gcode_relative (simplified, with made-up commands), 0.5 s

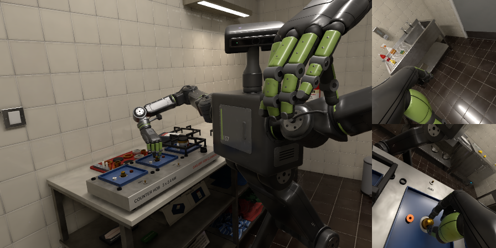R 223 -446 957, 0 2 -100, -17 99 2, 3, tips 11 34 125, 19 59 126, 7 45 72, -10 41 63, -22 40 57. L 324 427 1302, 0 0 -100, -100 0 0, 96, tips 15 12 123, 21 -106 124, 4 -106 125, -13 -107 122, -28 -104 102. Base. Camera 598 635 1350, -44 -87 -21, -88 46 -6

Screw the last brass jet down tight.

T1 G91 G1 X0.1 Y-0.2 Z-0.4 A0.0 B0.0 C0.0 S9.6
T1 M100 (thumb) -0.4 -13.4 2.4
T1 M100 (index) -2.8 13.1 2.7
